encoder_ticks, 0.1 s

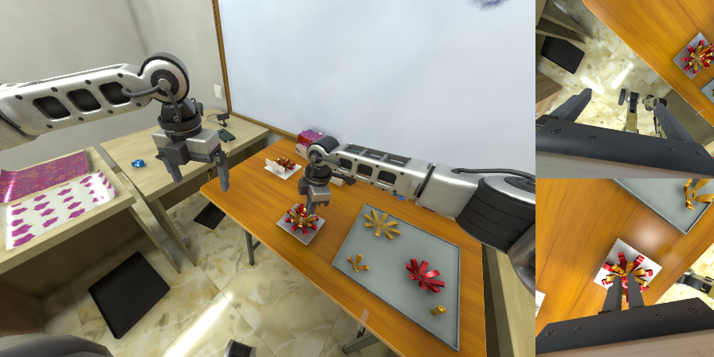R joints 79 10 -92 67 -99 82 -50, 507 -20 87, 0 0 -100, -95 -32 0, 11. L joints 98 61 -86 117 -81 98 -123, 382 243 254, 0 0 -100, 0 -100 0, 110. Torso joints 361. Base. Camera 122 20 523, 74 18 -65, 24 -97 0
2945,2158,1003,2815,923,2985,1479,11,3160,2737,1075,3382,1122,3165,654,110,361,0,0,2048

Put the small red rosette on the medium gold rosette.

2942,2157,1002,2813,922,2983,1479,8,3160,2738,1075,3382,1122,3165,654,110,361,0,0,2048
